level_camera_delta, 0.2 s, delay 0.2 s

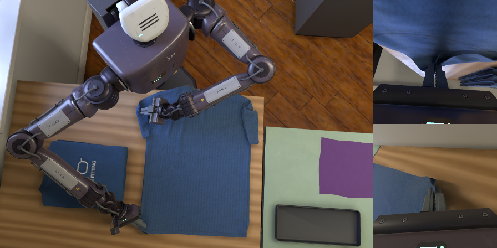R -177 1231 -257, 55 64 -54, -83 35 -43, 3. L -180 1236 235, -73 67 11, -14 1 -99, 3. Base. Camera 2074, 1 99 14, 100 -1 0

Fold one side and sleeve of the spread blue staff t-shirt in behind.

R517485499503507512497 L523460495499501500502 B500500500
